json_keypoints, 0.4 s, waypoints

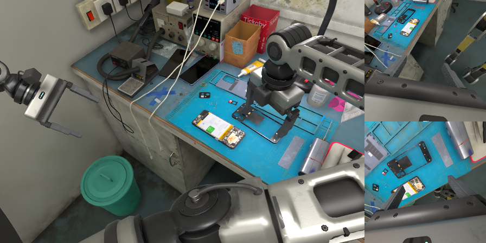R 243 -501 882, 1 0 -100, -100 -6 -1, 110. L 452 -93 918, -41 -64 -65, -64 71 -29, 90. Camera -8 -188 1353, 58 -20 -79, -44 -89 -9
{"right": {"points": [242.6, -500.6, 1002.1, 308.1, -496.7, 882.5, 178.3, -504.5, 881.8]}, "left": {"points": [501.4, -16.7, 996.7, 416.8, -53.7, 902.4, 487.0, -132.1, 934.4]}}

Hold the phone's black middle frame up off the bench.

{"right": {"points": [239.6, -520.1, 983.7, 301.7, -499.2, 864.0, 178.3, -540.2, 863.4]}, "left": {"points": [501.7, -9.1, 962.0, 410.2, -70.3, 889.1, 495.4, -133.5, 918.0]}}
